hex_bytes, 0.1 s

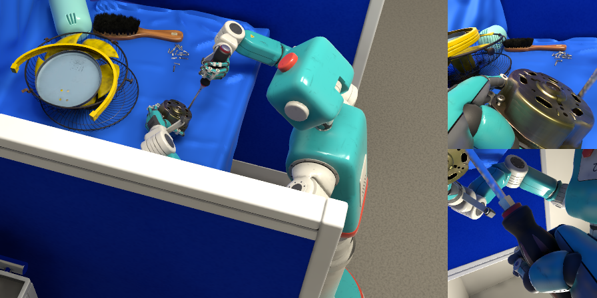R 5 1292 1147, -73 -39 -56, 53 19 -83, 0, tips 9 33 77, 13 31 80, 3 25 76, -8 31 78, -19 31 71. L -69 1416 1105, 46 68 57, 68 15 -72, 63, tips 9 22 73, 14 -74 79, 3 -73 80, -8 -69 81, -19 -68 68. Camera 1457, 4 81 58, 100 -4 0

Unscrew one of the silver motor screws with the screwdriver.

7E87DC8068B881E821FEA800800800800800800800800800800800800800800800800800800800800800000800800800800800800800800800800800800800800800
